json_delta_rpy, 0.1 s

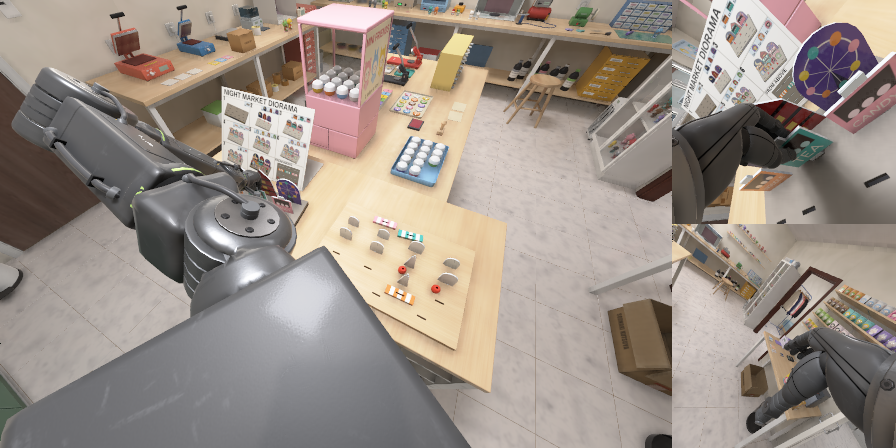R 480 -349 1312, 38 0 -92, 92 0 38, 81, tips 13 -10 103, 18 89 104, 3 90 105, -11 90 102, -24 88 86. L 159 689 904, -7 21 -98, -74 -67 -9, 0, tips 13 -32 105, 20 -44 105, 6 -46 106, -8 -35 50, -18 -34 45. Base. Head 57 54. Camera 91 62 1474, 32 50 -80, 84 -55 0

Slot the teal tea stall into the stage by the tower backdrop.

{"left": {"position": {"x": -0.1, "y": -0.3, "z": -1.2}}}
